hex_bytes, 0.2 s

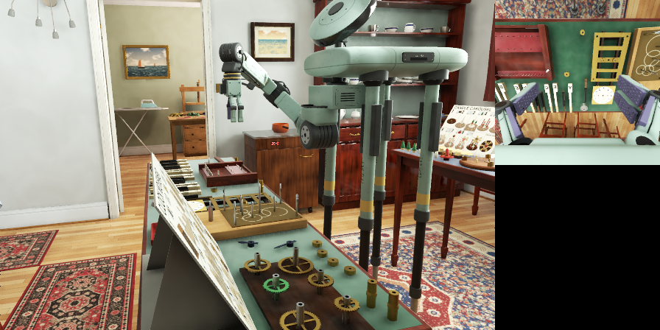R -56 127 1358, 0 100 0, 24 0 -97, 120. Base. Camera 415, 0 22 98, 100 2 0

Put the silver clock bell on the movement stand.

6A183C8A18007FF97D5578047FE800
